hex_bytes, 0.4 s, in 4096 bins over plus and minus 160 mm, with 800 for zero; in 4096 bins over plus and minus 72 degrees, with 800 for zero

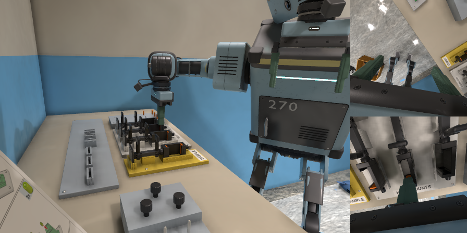R -49 243 804, -1 100 0, -37 0 93, 0. L 272 50 463, 0 100 0, -87 0 49, 110. Base. Camera 300, 1 27 96, 100 -2 0

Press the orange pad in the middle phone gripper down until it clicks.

7FD8CA702801804800C8C800800800800800800000800800800
